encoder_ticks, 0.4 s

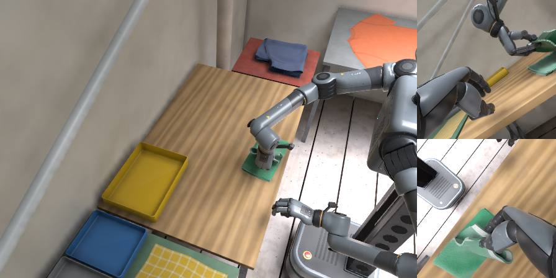R joints 74 4 -73 54 -116 92 152, 474 81 101, 6 -77 -64, 1 64 -77, 1, tips 16 34 125, 24 51 125, 6 53 125, -13 48 121. L joints -50 57 -15 120 -99 -34 141, 351 297 81, 65 3 -76, -76 -3 -65, 25, tips 17 -26 123, 25 -68 124, 6 -68 124, -14 -67 121. Torso joints 711. Base. Camera 326 991 1234, 29 -59 -75, -90 -43 0
2888,2097,1216,2668,728,3092,3775,1,16,34,125,24,51,125,6,53,125,-13,48,121,1475,2692,1882,3412,924,1660,3653,25,17,-26,123,25,-68,124,6,-68,124,-14,-67,121,711,0,0,2048

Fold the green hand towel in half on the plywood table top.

2880,2037,1212,2569,719,3060,3752,0,21,68,110,23,34,117,6,42,120,-13,48,121,1475,2692,1882,3412,924,1660,3653,25,17,-26,123,26,-68,124,6,-68,124,-14,-67,121,711,0,0,2048
